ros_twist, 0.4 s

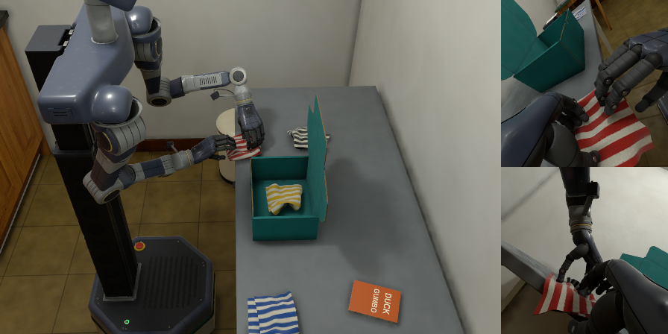R 327 186 807, 80 29 -53, 50 18 85, 57, tips 15 13 124, 21 84 125, 4 86 125, -13 83 122, -28 85 109. L 402 220 818, 1 -3 -100, -32 95 -3, 47, tips 15 -16 125, 21 -77 125, 5 -78 125, -13 -78 122, -28 -80 109. Base. Camera 391 -1203 2044, 1 72 -69, 100 -2 0

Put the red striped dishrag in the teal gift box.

right_twist: {linear: {x: 0.040, y: 0.015, z: 0.009}, angular: {x: 0.00, y: 0.00, z: 0.00}}
right_gripper: {position: 0.049}
right_thumb: {thumb_x: 0.000, thumb_y: -0.002, thumb_z: 0.000}
right_index: {index_x: 0.000, index_y: -0.007, index_z: 0.000}
right_middle: {middle_x: 0.000, middle_y: -0.008, middle_z: 0.000}
right_ring: {ring_x: 0.000, ring_y: -0.010, ring_z: 0.000}
right_little: {little_x: 0.000, little_y: -0.014, little_z: 0.001}
left_twist: {linear: {x: 0.000, y: 0.000, z: 0.000}, angular: {x: 0.00, y: 0.00, z: 0.00}}
left_gripper: {position: 0.048}
left_thumb: {thumb_x: 0.003, thumb_y: 0.000, thumb_z: -0.003}
left_index: {index_x: 0.000, index_y: 0.000, index_z: 0.000}
left_middle: {middle_x: 0.000, middle_y: 0.000, middle_z: 0.000}
left_ring: {ring_x: 0.000, ring_y: 0.000, ring_z: 0.000}
left_little: {little_x: 0.000, little_y: 0.000, little_z: 0.000}
cmd_vel: {linear: {x: 0.000, y: 0.000}, angular: {z: 0.000}}
